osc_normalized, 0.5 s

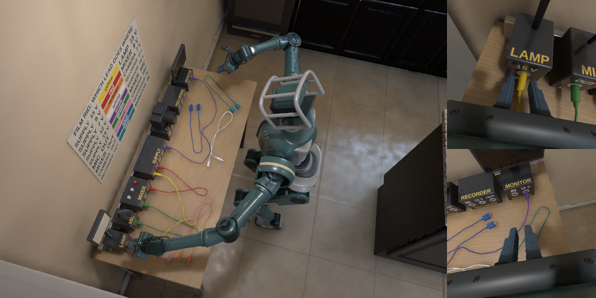R 442 -331 981, 61 0 -79, -1 -100 0, 12. L 598 634 829, 72 0 -70, 1 -100 1, 25. Base. Camera 138 848 2429, 10 -44 -89, -97 -25 2

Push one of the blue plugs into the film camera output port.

[0.000, 0.000, 0.000, 0.000, 0.000, 0.000, 0.77, -0.269, -0.336, 0.255, 0.003, -0.002, -0.111, 0.55, 0.000, 0.000, 0.000]
